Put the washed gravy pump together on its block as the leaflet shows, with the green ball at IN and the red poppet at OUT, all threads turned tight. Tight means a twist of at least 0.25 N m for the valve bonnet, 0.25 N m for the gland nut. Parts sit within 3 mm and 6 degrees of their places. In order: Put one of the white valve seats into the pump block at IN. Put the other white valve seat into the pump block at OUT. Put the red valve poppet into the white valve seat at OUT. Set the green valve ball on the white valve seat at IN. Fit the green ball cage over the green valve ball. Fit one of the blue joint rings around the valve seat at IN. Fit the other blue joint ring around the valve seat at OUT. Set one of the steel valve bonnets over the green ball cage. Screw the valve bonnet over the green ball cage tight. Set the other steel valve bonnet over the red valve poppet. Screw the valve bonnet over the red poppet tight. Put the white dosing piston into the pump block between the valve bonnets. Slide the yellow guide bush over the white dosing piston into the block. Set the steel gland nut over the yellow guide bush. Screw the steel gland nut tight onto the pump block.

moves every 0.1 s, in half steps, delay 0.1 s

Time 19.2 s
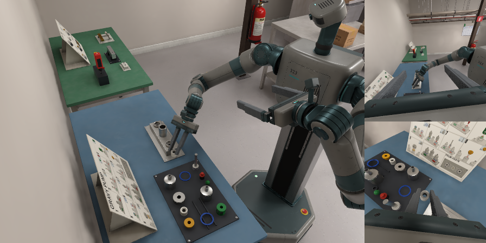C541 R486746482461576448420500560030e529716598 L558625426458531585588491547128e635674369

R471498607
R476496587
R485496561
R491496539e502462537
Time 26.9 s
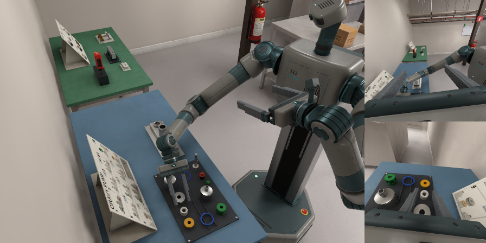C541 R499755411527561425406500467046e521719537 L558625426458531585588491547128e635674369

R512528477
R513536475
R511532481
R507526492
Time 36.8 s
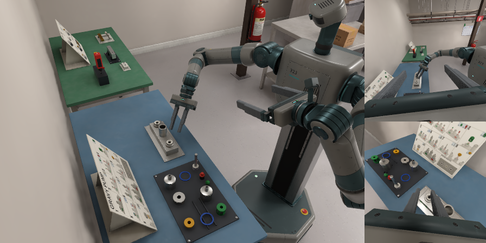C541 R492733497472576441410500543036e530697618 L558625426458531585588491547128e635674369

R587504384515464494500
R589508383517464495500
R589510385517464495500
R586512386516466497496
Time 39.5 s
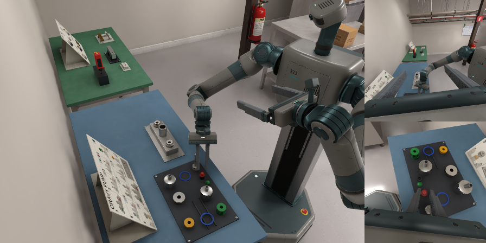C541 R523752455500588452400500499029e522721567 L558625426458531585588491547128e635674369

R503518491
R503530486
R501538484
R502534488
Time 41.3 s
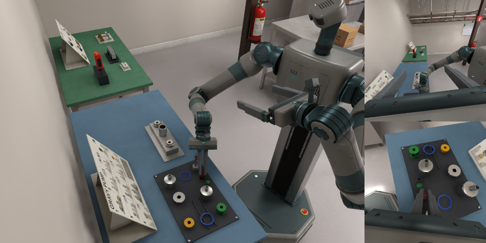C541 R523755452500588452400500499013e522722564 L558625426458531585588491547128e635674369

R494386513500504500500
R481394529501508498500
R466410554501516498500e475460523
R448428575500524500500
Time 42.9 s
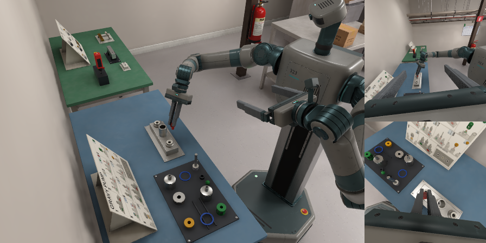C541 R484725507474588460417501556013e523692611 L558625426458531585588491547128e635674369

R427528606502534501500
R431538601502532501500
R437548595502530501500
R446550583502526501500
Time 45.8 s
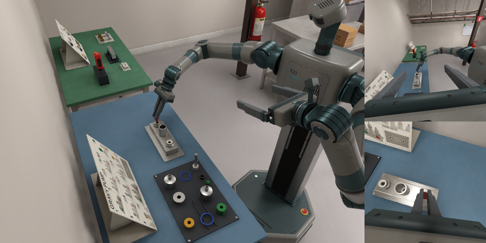C541 R461743540461588473443500582013e534684629 L558625426458531585588491547128e635674369

R504524501
R504522501
R504518501
R504514501
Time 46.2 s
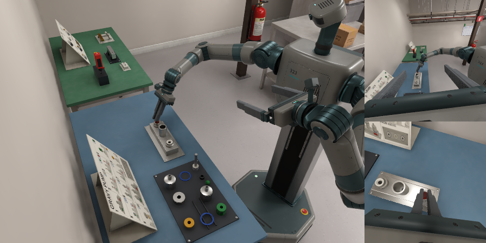C541 R461748540461588473443500582013e535686629 L558625426458531585588491547128e635674369

hold
hold
hold
R502498501502500501512
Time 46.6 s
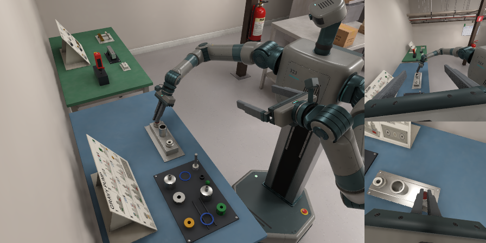C541 R461749540461588473443500582013e535687629 L558625426458531585588491547128e635674369

hold
hold
R504498499
R504494499
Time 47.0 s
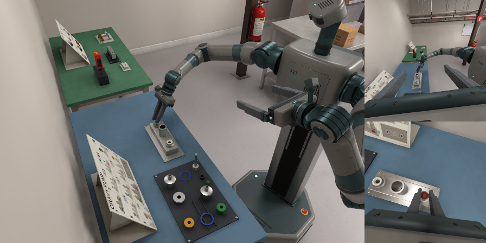C541 R461749541461588474443500582025e535687629 L558625426458531585588491547128e635674369

R504476499
R504454499
R508424494500496500500
R516408484500492500500
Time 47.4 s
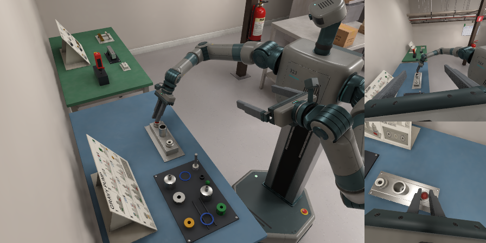C541 R461743540461588473443500582025e534683629 L558625426458531585588491547128e635674369

R533412459500484500500
R551430431500476500503
R568452407500466500500
R579466394500460500500
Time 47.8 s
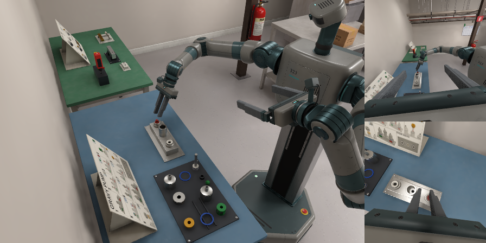C541 R468731530465588469433499574028e530678627 L558625426458531585588491547128e635674369

R586478386498456499500
R587484382498456499500
R588490380498456499500
R591492379498454499500
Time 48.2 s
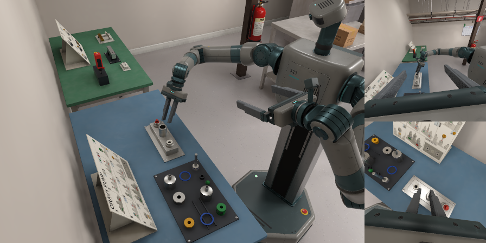C541 R482728511474588461417500555028e524689616 L558625426458531585588491547128e635674369

R590496381500454500500
R590496381500454500503
R589498383500456500500
R589498383498456499500
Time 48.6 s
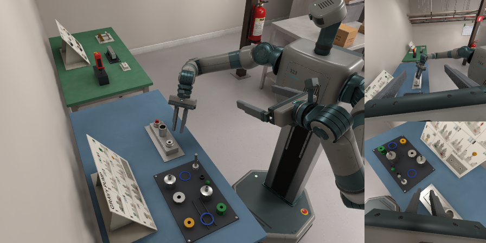C541 R497728490485588456405500531031e518700598 L558625426458531585588491547128e635674369

R589502385498456499500
R587510388498458499500
R583526395500460500500
R576542402500462500500
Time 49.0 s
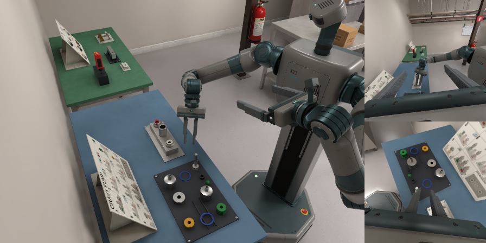C541 R511730471497588453400500506031e515708579 L558625426458531585588491547128e635674369

R569560410500466500500
R564574419498468499500e524556426
R559588427498472499500
R554592436498474499500
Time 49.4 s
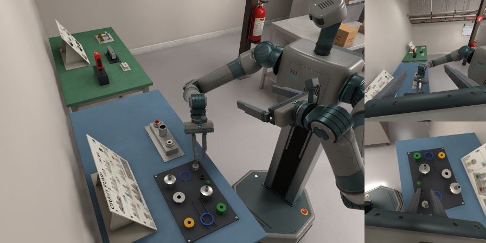C541 R522742456507588453401500487031e518716566 L558625426458531585588491547128e635674369

R544584446497478501500
R536570457499482502500
R525548471499488502500
R519530481
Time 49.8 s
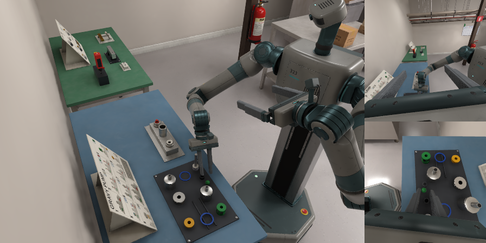C541 R528755448512588454403500475031e522722559 L558625426458531585588491547128e635674369

R510516491
R506506496500498500500
hold
hold
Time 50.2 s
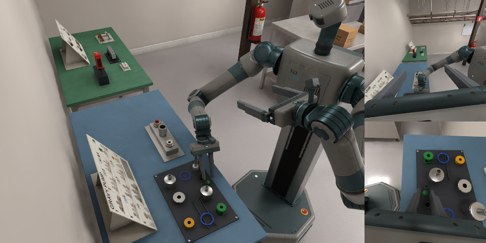C541 R529757446512588454404500474031e523723558 L559625426458531585588491547128e635674369

hold
hold
R501498503
R499498502
hold
R499498502
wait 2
R503508497
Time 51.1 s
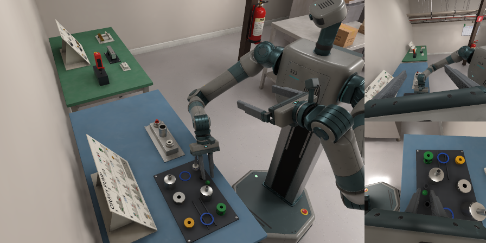C541 R529757446512588454404500474031e523723558 L558625426458531585588491547128e635674369

R505520491
R507532486
R505538485
R504534489
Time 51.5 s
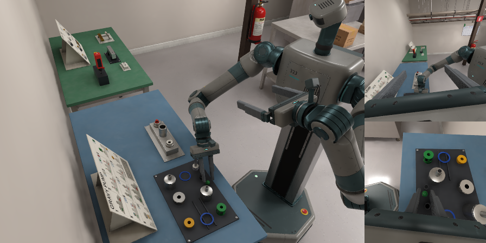C541 R529761445512588454404500474031e524724558 L558625426458531585588491547128e635674369

R502524494
R503512499
hold
hold
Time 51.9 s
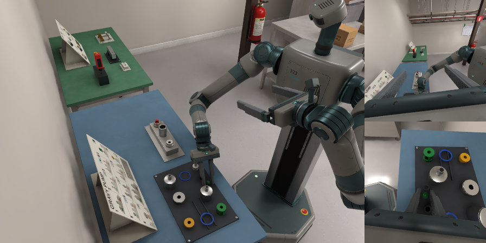C541 R530765444512588454404500474031e525726557 L558625426458531585588491547128e635674369

hold
R502498501500500500469
hold
hold
hold
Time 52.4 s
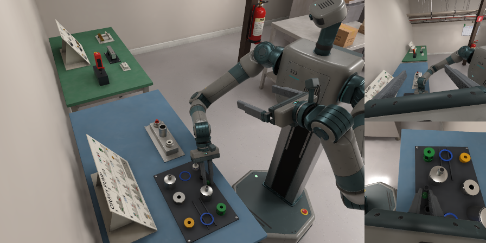C541 R530766443512588454404500474020e525726557 L558625426458531585588491547128e635674369

R501494503
R501476503
R499452502
R495422509500504500500
R485404518500508500500
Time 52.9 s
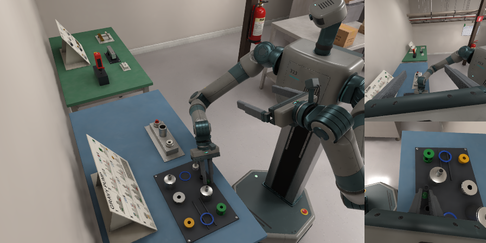C541 R530762444512588454404500474020e524725557 L558625426458531585588491547128e635674369

R467400539500518500500
R449406563500526500500
R432416580500532500500e478462564
R422424591500536500500
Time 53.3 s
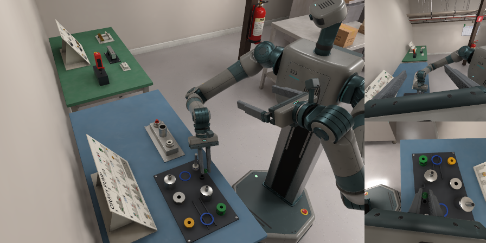C541 R523745451507588453401500485020e518717563 L559625426458531585588491547128e635674369

R418436596500540500500
R418448596500540500500
R417468598500542500500
R415486598500542500500
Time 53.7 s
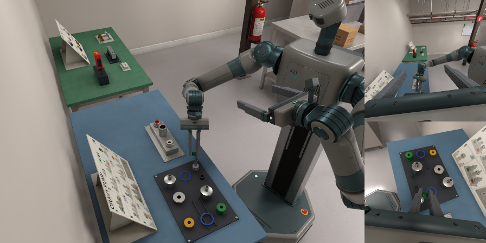C541 R511735465498588452400500505020e517712574 L558625426458531585588491547128e636674369

R415508600500542500500
R415528600500542500500
R417542598502540501500
R423548594502538501500
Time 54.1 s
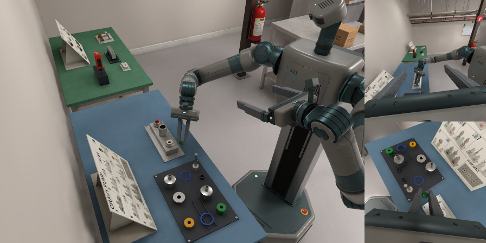C541 R494736484485588455405501532020e520706595 L558625426458531585588491547128e636674369

R433546583501534503500
R445538568499528502500
R462526548499520502500e517502529
R476516532500514500500
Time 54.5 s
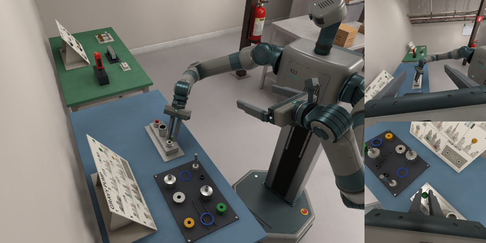C541 R484744496477588458412500548020e524704604 L558625426458531585588491547128e635674369

R488508517
R495502507502504501500
hold
hold
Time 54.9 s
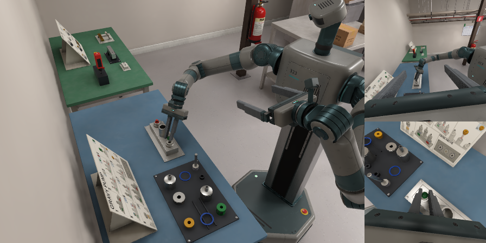C541 R480746500475588460416500554020e525704606 L558625426458531585588491547128e635674369

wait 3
R504498499
hold
hold
R504502499
R504508499
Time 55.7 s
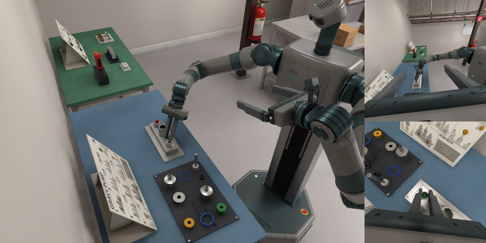C541 R480746500475588460416500554020e525704606 L558625426458531585588491547128e635674369

R504516499
R504520501
R504520501
R504518501
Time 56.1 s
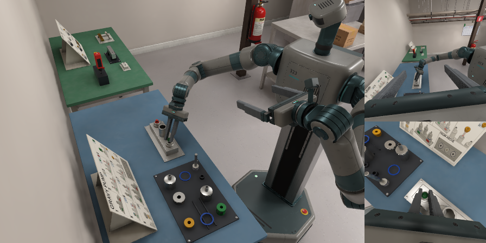C541 R481750500475588460416500553020e526706606 L558625426458531585588491547128e635674369

R504510499
hold
hold
R504498499500500500513
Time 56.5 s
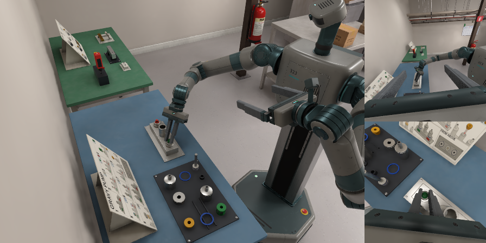C541 R481751500475588460416500554020e527706606 L558625426458531585588491547128e635674369

hold
hold
R502498501
R502494501
R502476501
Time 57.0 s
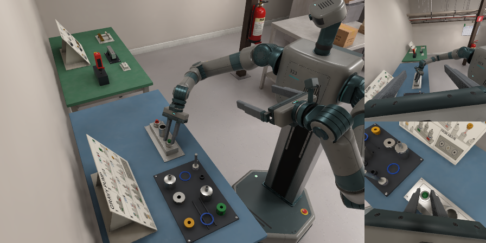C541 R481751500475588460416500554033e527706606 L558625426458531585588491547128e635674369

R503454497499498502500
R512436483497496501500
R527430465497492501503
R546444435495484502500
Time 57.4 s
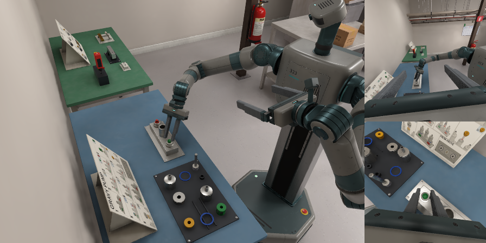C541 R482742498475587458414500552036e524704604 L558625426458531585588491547128e635674369

R564466408492478504503
R577484389492472506500
R582492380490470505500
R584494379490470505500
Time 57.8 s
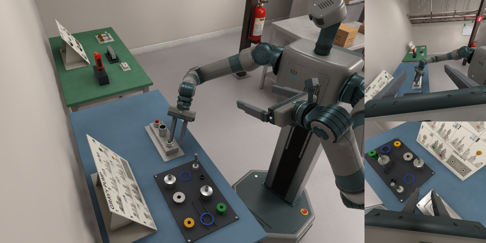C541 R492738483478585453409500541039e522708596 L558625426458531585588491547128e635674369

R585494377489470502505
R585494377489470502500
R585494377489470502500
R587496378489470502500
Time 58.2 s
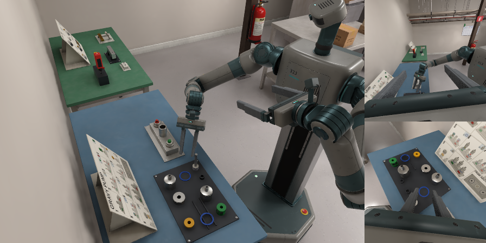C541 R507738460487581443402500522044e521718575 L558625426458531585588491547128e635674369

R586496380487470502505
R586500382487470502500
R582508385487470502500
R582520387487470500500
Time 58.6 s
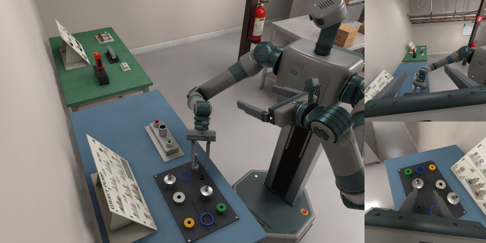C541 R521738439497577436400500504049e523723558 L558625426458531585588491547128e635674369

R580532392489472501504
R573544398490474499500
R568552409490478499500
R556554424492480499500
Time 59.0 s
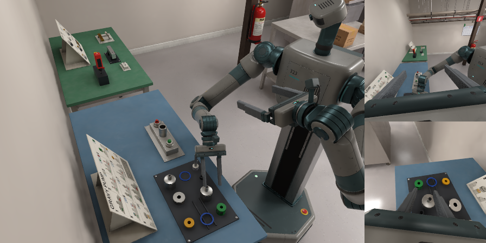C541 R534745421508573433401500488053e527728545 L559625426458531585588491547128e635674369

R544550441494484500500
R531536460496490501500
R521524476496494501500
R510512489
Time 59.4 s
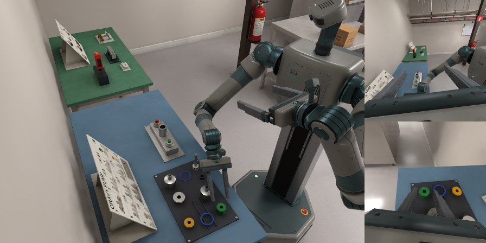C541 R540752413513572432402500481053e531731540 L559625426458531585588491547128e635674369

R506504496
hold
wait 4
R499498504
hold
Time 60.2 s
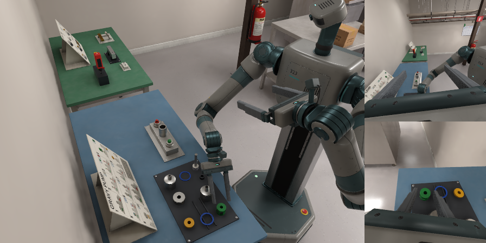C541 R541753411513571431402499480053e532732539 L559625426458531585588491547128e635674369

hold
hold
hold
R501506498
R503516492
